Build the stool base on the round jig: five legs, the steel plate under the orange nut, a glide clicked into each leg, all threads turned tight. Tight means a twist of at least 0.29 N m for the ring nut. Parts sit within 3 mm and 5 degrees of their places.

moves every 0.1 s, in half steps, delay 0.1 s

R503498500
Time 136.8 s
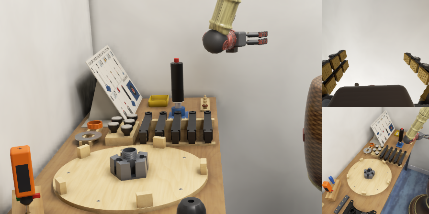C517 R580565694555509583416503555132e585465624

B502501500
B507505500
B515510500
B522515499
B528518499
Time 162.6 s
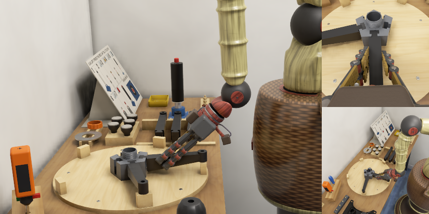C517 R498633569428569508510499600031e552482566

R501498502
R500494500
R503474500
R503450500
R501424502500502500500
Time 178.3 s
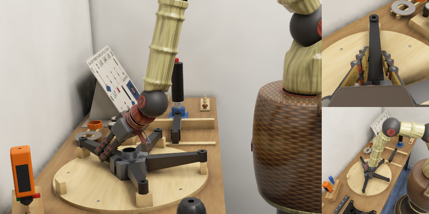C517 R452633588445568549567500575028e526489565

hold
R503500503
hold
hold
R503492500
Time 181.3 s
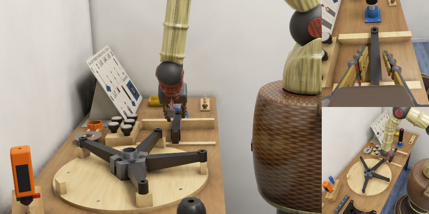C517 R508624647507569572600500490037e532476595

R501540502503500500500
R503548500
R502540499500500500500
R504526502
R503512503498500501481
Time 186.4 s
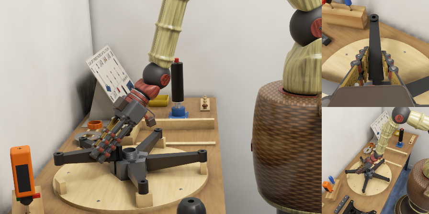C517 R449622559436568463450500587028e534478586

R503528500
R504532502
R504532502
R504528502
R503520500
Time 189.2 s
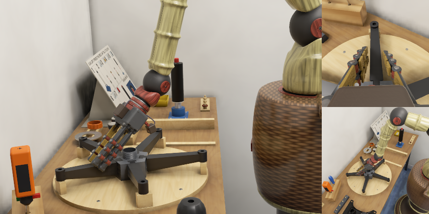C517 R449626559436568464450500587037e532481586

R480444585507540496540
R473474607506550492540
R473490607504552489540
R475498607501550486540
R475498613499544477535
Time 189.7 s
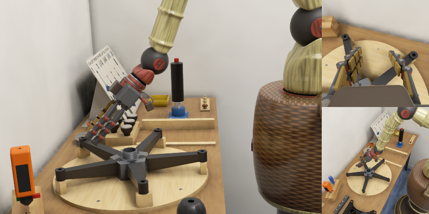C517 R443614583432573492486498599077e541471590

R474498624500536469500
R471498630499530462500
R472500628496524459500
R473500633495522457500
R476500636495524457500
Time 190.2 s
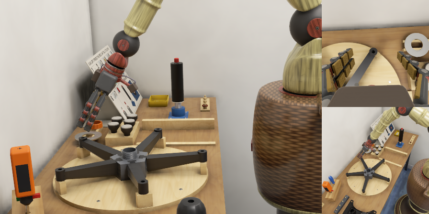C517 R436614615458591506514500599108e532473603

R476496620491532461500
R479498609487542466500
R482502596488552471500
R483512582489552475500
R490540556493540480500
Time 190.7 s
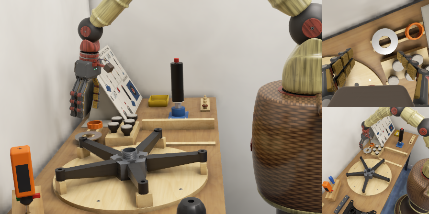C517 R430614642489599503545502589108e521485616

R496564532497524487500
R500562513499510496500
R503542503500502500500
R503516500
hold
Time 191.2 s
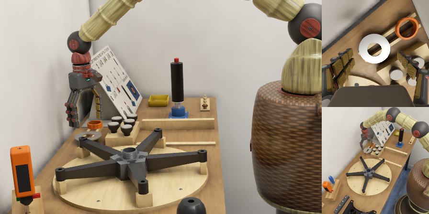C517 R428628651501600499562500578108e513502623

R502496499
hold
hold
hold
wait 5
R504518499
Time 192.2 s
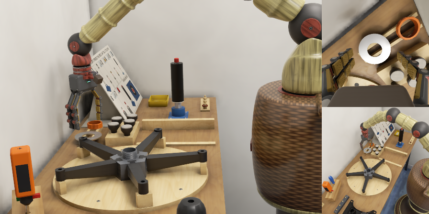C517 R428628650500600500562500578108e513502622

R503538497
R503544497
R502534499
R504522499
R503510500500500503479
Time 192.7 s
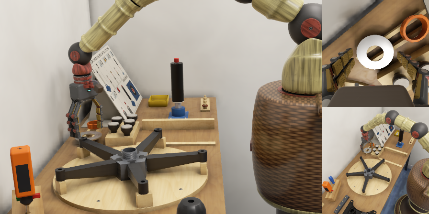C517 R428638650501600500562500578108e510508623

R501502502
R503502500500500500500
hold
hold
hold
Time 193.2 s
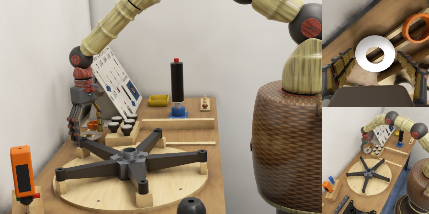C517 R428639650500600500562500578103e510509623

hold
hold
hold
hold
R503496500
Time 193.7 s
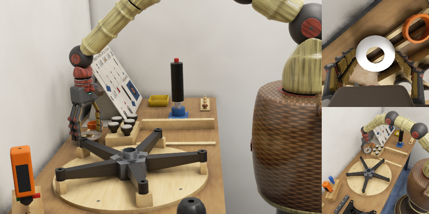C517 R428639650500600500562500578096e510509623

R503476500
R506450498
R511420485
R524408464
R540430430
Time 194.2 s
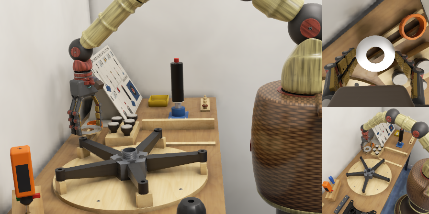C517 R429631649500600500562500578096e513501621

R556462403
R565486388
R563486386
R565490388
R566490389499498498500
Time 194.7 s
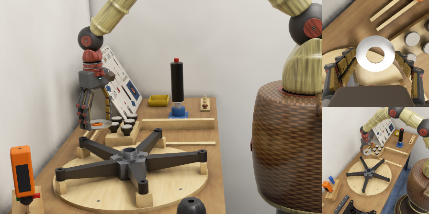C517 R443621623499600501562500578096e522482607

R567490391
R566488389
R566490389
R565490390
R560490397
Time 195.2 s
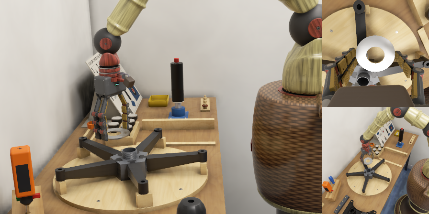C517 R460619593500600501562500579096e531472591

R554494409
R538504436
R520514465497498500500
R508512488
hold
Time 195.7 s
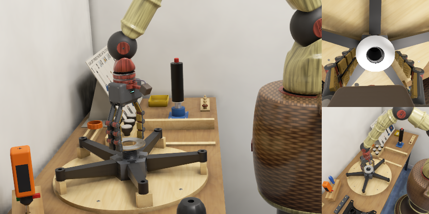C517 R471621571500600500561500579096e536469580

hold
hold
R504498499
R503502497
R502508499
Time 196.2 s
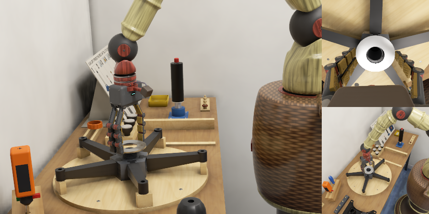C517 R472621571500600500561500579096e535469580

R501512502
R501514502
R501516502498502501500
R503518500
R504516502
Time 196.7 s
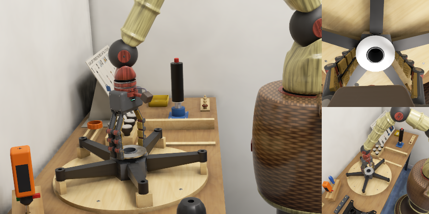C517 R471626571500600500561500579096e533472580

R503508500
hold
hold
hold
hold
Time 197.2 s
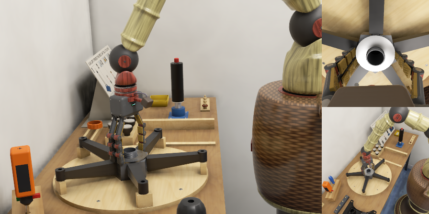C517 R471628571500600499562501579096e532474580

R503496503500500500512
hold
hold
R503496500
hold
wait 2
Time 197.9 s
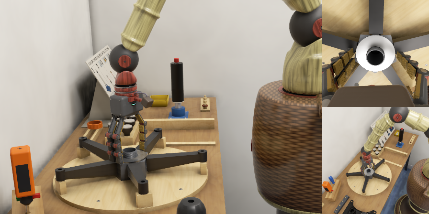C517 R471628571500600499562501579108e532474580

hold
R501484504
R500460506
R491444526500506500460
R478448561500518500500
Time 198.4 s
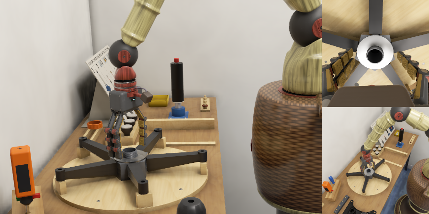C517 R471622573500600500563501578108e535470582

R465466595500526500500
R456488616500532500500
R453502624502534499500
R453506624503534500500
R454504622503534500500
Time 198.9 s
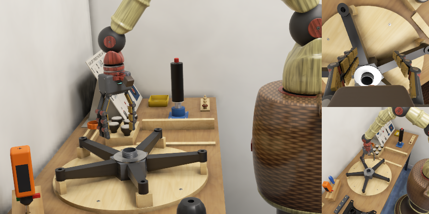C517 R459619603500600499582500557080e530473597

R456502624501534502500
R454502625501534502500
R454504625503534500500
R451506625503534500500
R453506624501536502500
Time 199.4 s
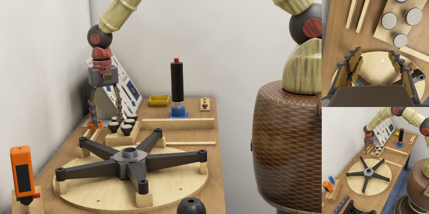C517 R448620633501600499595500531068e525481611

R453504624501536502500
R454504622501534502500
R455504617501532502500
R458504609503530500500
R469508587504524502500
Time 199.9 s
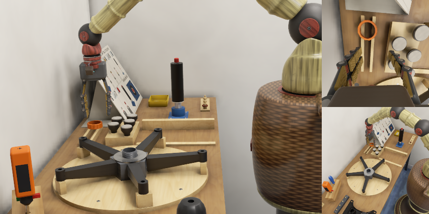C517 R434622669501600498600499497068e517501632

R480518554503516503500
R491518523
R500508506501502502500
hold
hold
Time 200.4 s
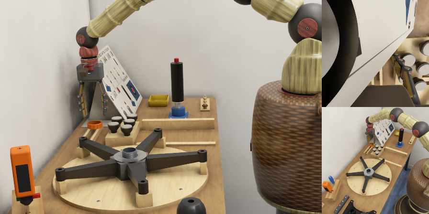C517 R431626677500600499599500489068e515508636

hold
hold
hold
R500496497
hold
hold
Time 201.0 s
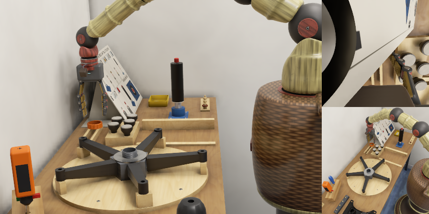C517 R431626676500600499599500489068e515507636

hold
R502516499
R502536499
R504544499
R503532500
R503518500
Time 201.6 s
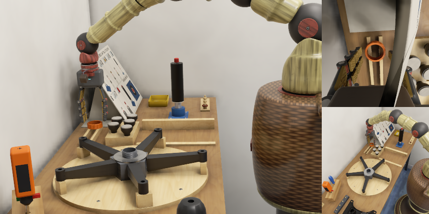C517 R431633677500600499599500489068e514513637

R503510497501500502477
R502504499
R502502499
hold
hold
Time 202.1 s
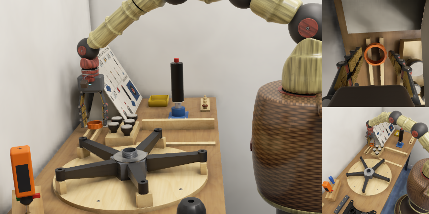C517 R431636677500600500599500489068e513514637

hold
hold
hold
R502492499
R502472499
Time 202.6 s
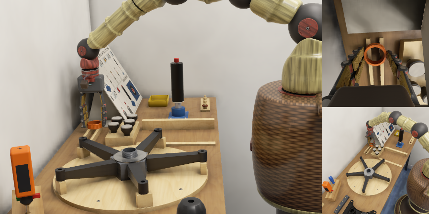C517 R431637677500600500599500489056e513514637

R503446497500498500500
R507418489500488500500
R513410476500472500500
R518434456500446500500
R525472437500424497500
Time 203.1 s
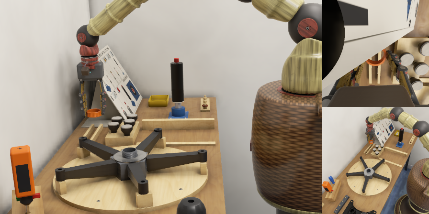C517 R432622674499600500600501499055e517502634

R530494425500408497500
R531494419499398498500
R534490416499394498500
R537492417499394498500
R537494417499392498500
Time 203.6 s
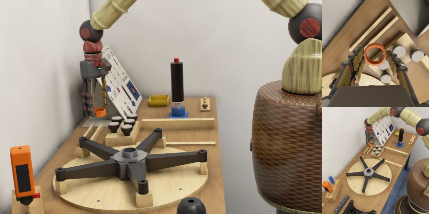C517 R440618652500600500558500581055e522487621

R534494416499392498500
R532494418500394500500
R535494418500394500500
R535492418499392498500
R535492418499392498500
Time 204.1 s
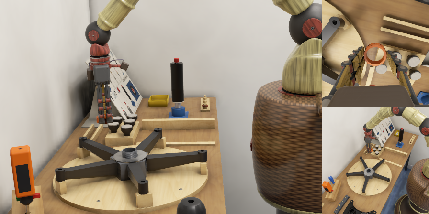C517 R449617629500600501462499593055e527478609

R534494419499394498500
R534494419499394498500
R535494418499394498500
R535492418500392500500
R535492418498392501500
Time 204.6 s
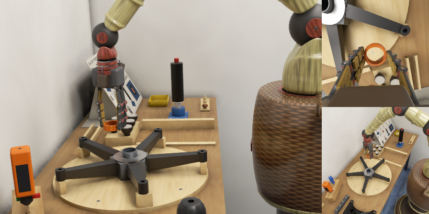C517 R457617607500600501402500518055e532472597

R535494418499394498500
R535494418499394498500
R534492419499394498500
R533494425499400498500
R530494430499408498500
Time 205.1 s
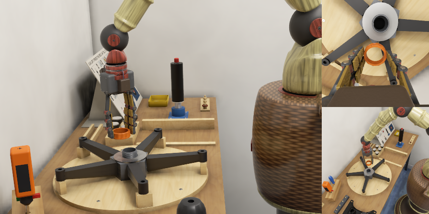C517 R465616586499600501425500434055e536468588

R525494442497424500500
R519496455497440500500
R515506471499460498500
R510516484499476498500
R505512493
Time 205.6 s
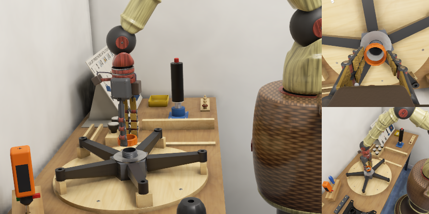C517 R470617571500600500482500402055e538468580

R503502500498498501500
R503496503
hold
hold
hold
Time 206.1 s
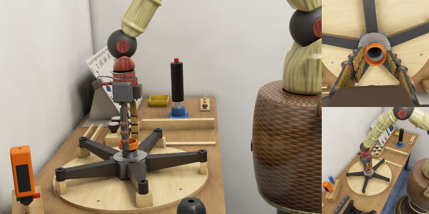C517 R471618571499600499485499401055e537468580

hold
R503496503
hold
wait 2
R504500502
R505504503502500499500
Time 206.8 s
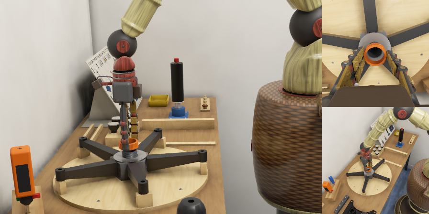C517 R471618571499600499485499401055e537468581

R505508503
R503510503
R501512502
R503512500
R504514502
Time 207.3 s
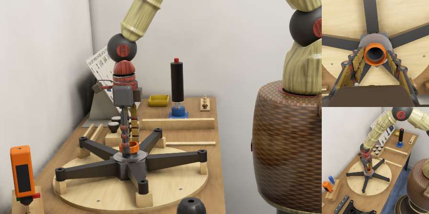C517 R471621571500600500485500401055e536470580

R504512502
R501506502
hold
hold
R501502502500528500500
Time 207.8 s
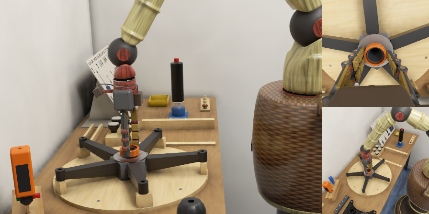C517 R471624571500600500485500401055e534471580

R501502502500560500500
R501502502501588502500
R501502502501608502500
R501502502500616500500
R501502502500618500500
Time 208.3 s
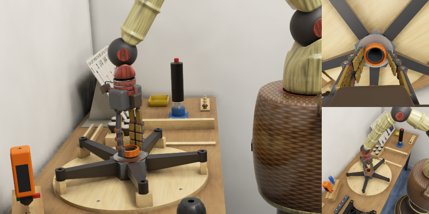C517 R471624571500600500431500427055e534472580

R503502500501618502500
R503502500501618502500
R503502500498618501500
R503502503498618501500
R504502502500618503500
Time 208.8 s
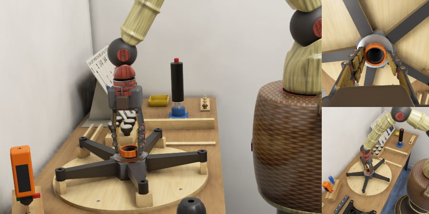C517 R471624571500600500404500527055e534472580

R503502500500618503500
R503502500501618502500
R503502500501618502500
R503502500501618502500
R503502500501618502500
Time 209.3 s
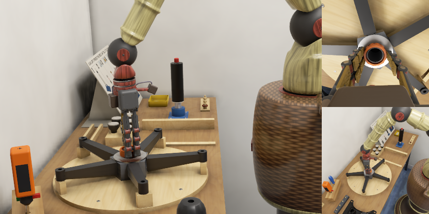C517 R471624571501600500479500598055e534472580

R503502500501618502500
R503502500501618502500
R503502500501618502500
R503502500501618502500
R503502500500618500500
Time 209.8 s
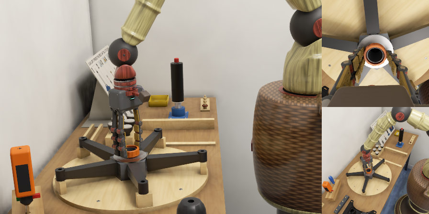C517 R471624571500600500577500564055e535472580

R503502500500616500500
R503502500500618500500
R501502502500618500500
R501502502500618500500
R501502502500614500500
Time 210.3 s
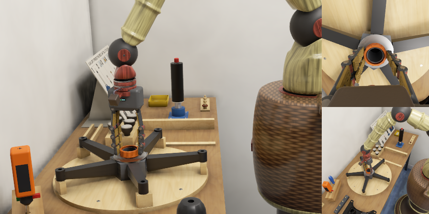C517 R471624571500600500588500452055e535472580

R501502502500598500500
R503502500500576500512
R503502500500544500500
R503502500500516500500
hold
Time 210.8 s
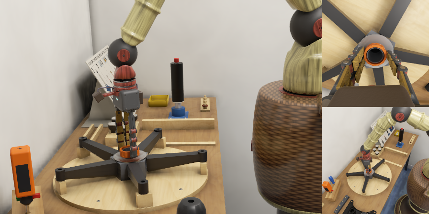C517 R471624571500600500539500408056e535472580

hold
hold
R503494503
hold
hold
